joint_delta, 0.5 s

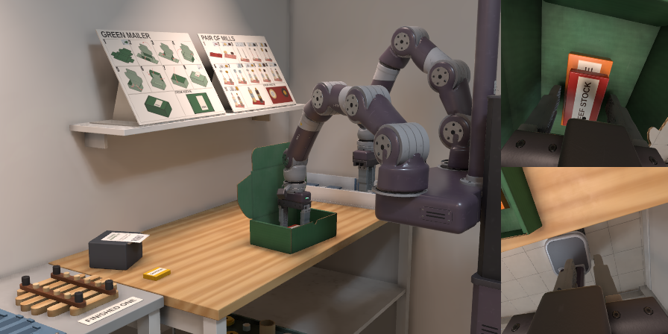R joints 6 19 22 116 1 23 -6, 380 -222 151, 0 0 -100, 0 -100 0, 28. L joints -23 56 20 68 0 36 -67, 509 -4 36, 1 0 -100, -100 1 -1, 70. Torso joints 789. Base. Camera -600 1533 574, 63 -75 -18, -77 -64 0

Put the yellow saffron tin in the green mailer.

R500500500499500501501500 L524370498582506540522503 B500500500
